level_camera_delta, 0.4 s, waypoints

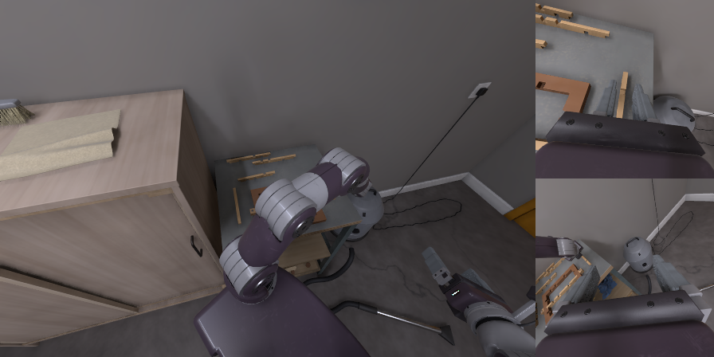R 443 499 151, 28 45 85, 87 24 -42, 94. L 261 651 591, -23 58 78, 96 1 28, 30. Base. Head 47 49. Camera 1515, 0 76 65, 100 0 0

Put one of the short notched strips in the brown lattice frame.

R500500500 L500542501500503500500 B500500500
